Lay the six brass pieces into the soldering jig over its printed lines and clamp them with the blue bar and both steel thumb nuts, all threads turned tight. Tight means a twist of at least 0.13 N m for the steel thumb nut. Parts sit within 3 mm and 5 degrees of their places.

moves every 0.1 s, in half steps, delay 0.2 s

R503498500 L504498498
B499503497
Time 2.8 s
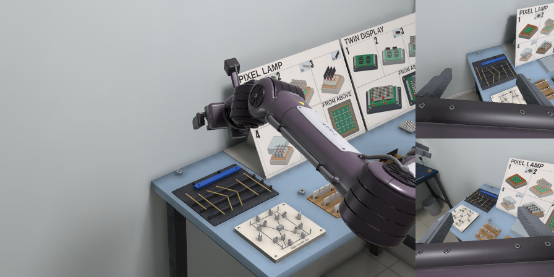C531 R622668579409537519521501598110e748681570 L509665540480559578597502523110e559628418

B498513489
L500498497 B496525479
B493536470
B492545462
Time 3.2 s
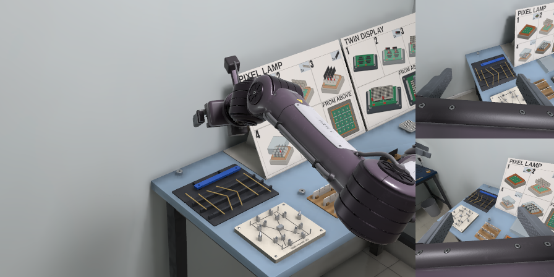C531 R622668579409536522524502597110e746681564 L508665543482559579598503520110e553628418

R493498492 B491551457
B491554454
B491554454
B492552456
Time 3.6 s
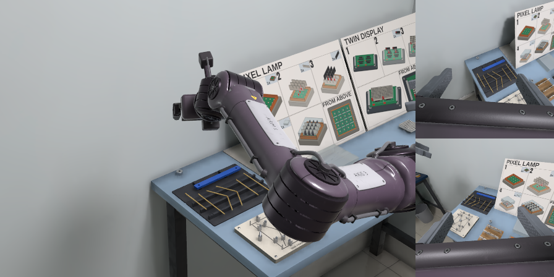C531 R613668570414537535538501592110e737681541 L495665552495559581600502505110e526628422

B493546460
B494538467
B495528476
B497516486
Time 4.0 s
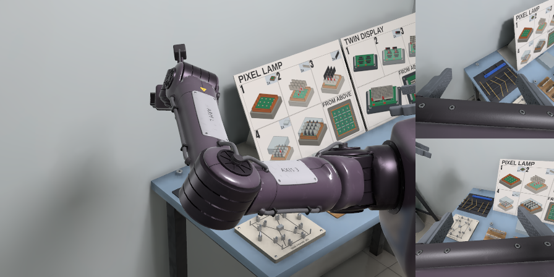C531 R607668566418537544548501588110e726681521 L487666560503559581600502495110e501628429

hold
hold
hold
hold
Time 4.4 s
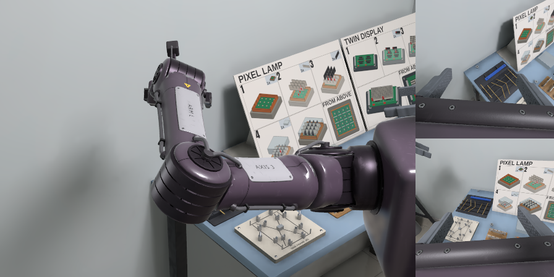C531 R606668566419537546550502587110e724681517 L487665563505559581600502492110e497628431

R495498496
hold
hold
hold
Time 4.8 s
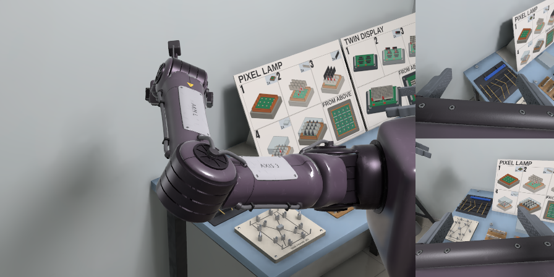C531 R606668566419537546550501587110e723681518 L487665562505559581600502492110e497628431

hold
R503492497 L503492497
R501480498e499484502 L501482498e497482503
R501468498e500468497 L501468498e497464503
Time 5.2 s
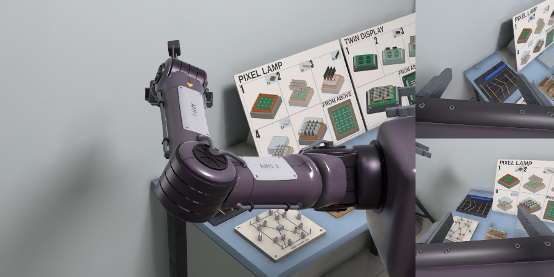C531 R606667565419537546550501587110e723681518 L487664562505559581600502492110e497628431

R503456497e500458500 L503456497e497456503
R503448497e498454506 L503446497e499456502
R503448497e498454506 L503446497e499456502
R503454497e499456502 L503452497e497458503
